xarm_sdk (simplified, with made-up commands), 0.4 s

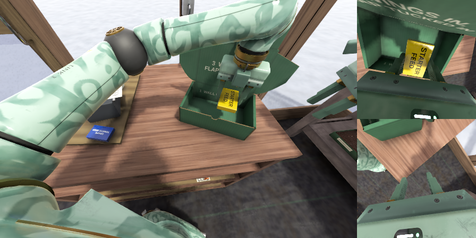R 608 -260 118, 0 25 -97, 100 2 0, 50. L 569 -19 104, 1 2 -100, 1 -100 -1, 57. Base. Camera 238 27 372, 56 22 -80, 37 -93 0
right.set_servo_cartesian([608.2, -259.6, 117.7, 179.9, -14.7, 91.1])
right.set_gripper_position(389)
left.set_servo_cartesian([568.6, -18.6, 104.5, -179.1, -0.8, 0.6])
left.set_gripper_position(440)
base.move(0.0, 0.0, 0.0)

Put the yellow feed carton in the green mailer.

right.set_servo_cartesian([608.6, -259.8, 117.2, 179.9, -14.7, 91.1])
left.set_servo_cartesian([568.8, -15.9, 25.1, -179.1, -0.7, 0.6])
left.set_gripper_position(411)
base.move(-0.1, 0.0, 0.0)
